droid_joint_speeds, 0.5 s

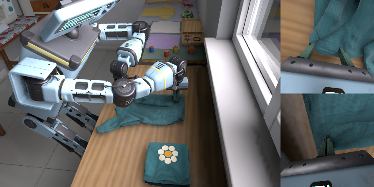R joints 111 -4 -75 48 71 -93 133, 625 14 37, 0 1 -100, -99 -11 0, 3. L joints 122 14 -103 122 -98 80 -72, 339 12 15, 1 2 -100, -1 -100 -2, 76. Torso joints 322. Base. Camera 605 -885 798, -15 76 -63, 99 14 -6

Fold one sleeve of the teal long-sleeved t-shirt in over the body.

[-0.03, -0.04, -0.01, -0.07, -0.02, 0.03, -0.02, 0.99, 0.00, 0.00, 0.00, 0.00, 0.00, 0.00, 0.00, 0.31, 0.000, 0.000, 0.000, 0.000]
